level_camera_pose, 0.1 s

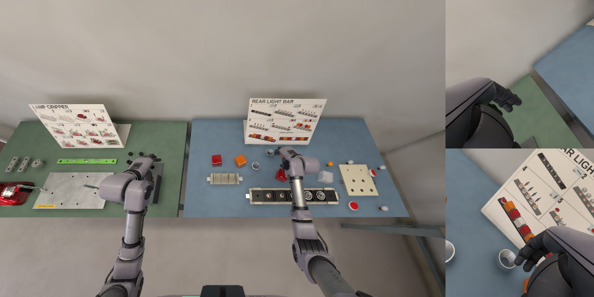R 323 800 290, 0 100 -1, -19 0 98, 56, tips 15 11 124, 24 82 125, 5 82 125, -11 40 66, -27 38 59. L -309 661 181, 0 100 0, 0 0 -100, 96, tips 15 12 123, 26 -105 124, 5 -106 125, -16 -106 122, -40 -102 103. Base. Head 0 66. Camera 892, 0 91 41, 100 0 0
R581700323500600499481500598056t500500500i500500500m500500500r500500500l500500500 L423665295500600500500500400096t500500500i500500500m500500500r500500500l500500500 B500500500 E500500

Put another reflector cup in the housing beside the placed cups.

R576701335500600500477500597056
